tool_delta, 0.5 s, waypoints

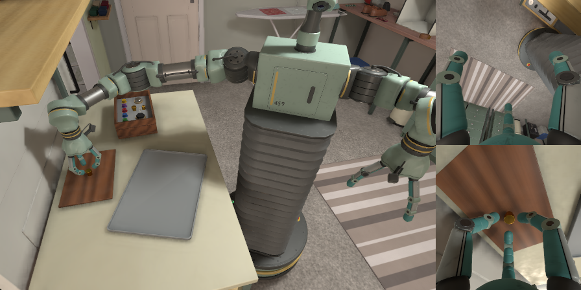R -473 707 666, 0 100 0, 70 0 -72, 37, tips 0 -27 147, 22 14 146, -23 14 146. L 453 524 428, 0 100 0, -96 0 28, 142, tips 0 82 147, 71 -41 147, -71 -41 147. Base. Camera 764, 2 66 75, 100 -3 0

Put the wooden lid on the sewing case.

R500500528500500500501i500500500m500500500 L500500500 B500500500
